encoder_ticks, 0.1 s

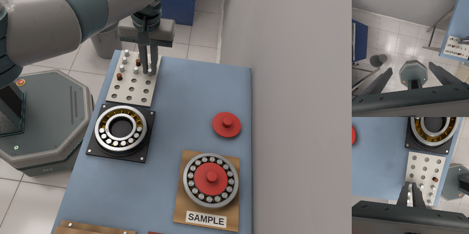R joints 101 56 -115 106 -89 73 -21, 574 -363 35, 0 0 -100, -93 36 0, 13. L joints 109 15 -90 103 -71 91 -93, 520 -14 252, 0 0 -100, 0 -100 0, 128. Torso joints 691. Camera 511 -854 620, 15 48 -87, 97 -23 4
3199,2690,738,3256,1040,2878,1809,13,3290,2224,1029,3215,1241,3087,995,128,691

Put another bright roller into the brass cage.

3199,2692,738,3259,1037,2876,1812,10,3290,2224,1029,3215,1241,3087,995,128,691
